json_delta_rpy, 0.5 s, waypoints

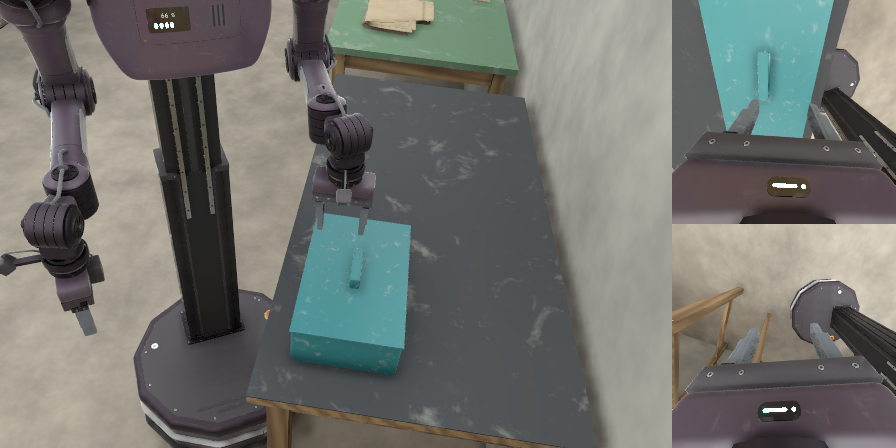R 308 -260 142, -1 0 -100, -100 -3 1, 74. L 300 220 207, 1 1 -100, -49 -87 -1, 70. Base. Camera 1022 -129 964, -66 31 -69, 36 93 7

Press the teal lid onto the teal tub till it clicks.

{"right": {"position": {"x": 0.5, "y": 0.2, "z": -0.2}, "rotation": {"roll": 0.0, "pitch": 0.1, "yaw": -0.1}}, "left": {"position": {"x": -2.3, "y": -2.0, "z": 1.8}, "rotation": {"roll": -0.2, "pitch": 0.3, "yaw": 0.0}}}
